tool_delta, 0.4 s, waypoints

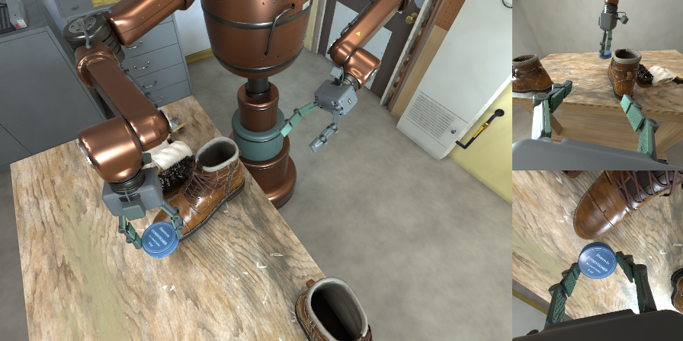R -236 606 254, 4 98 -17, 96 1 27, 83. L 104 551 501, -68 35 -65, -55 34 76, 109. Camera 728, -1 81 58, 100 1 0

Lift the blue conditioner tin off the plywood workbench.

R507665459493501462491 L492493553524516477500
